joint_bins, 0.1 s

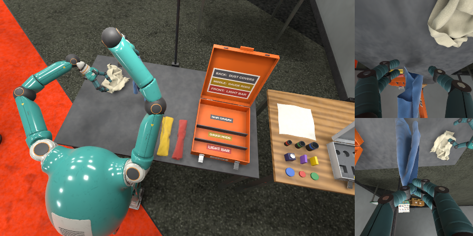R joints 163 48 -69 58 88 -110 -46, 580 -107 471, 56 0 -83, 0 100 0, 0, tips 0 -4 145, 12 5 147, -12 5 148. L joints 126 71 -80 82 -47 71 37, 593 115 153, 0 -62 -78, 100 1 0, 59, tips 0 39 145, 12 -38 147, -12 -37 146. Torso joints 319. Base. Camera -64 -411 1124, 46 4 -89, 17 -98 5

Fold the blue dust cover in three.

128 128 128 128 128 128 128 1 128 128 128 128 128 128 128 128 128 128 128 128 128 128 128 128 121 128 128 128 128 128 128 128 128 128 128 128 128 128
